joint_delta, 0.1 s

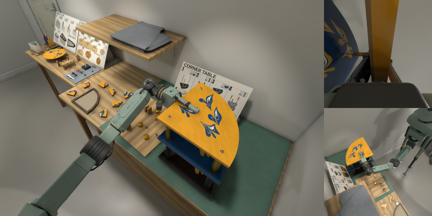R joints -6 77 33 44 -126 -89 -24, 841 -302 1098, -30 -95 2, 1 1 100, 12. Torso joints 614. Base. Camera 353 -385 1604, 64 30 -71, 42 -91 0

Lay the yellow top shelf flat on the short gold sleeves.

R499499498504496500498488 B500500500
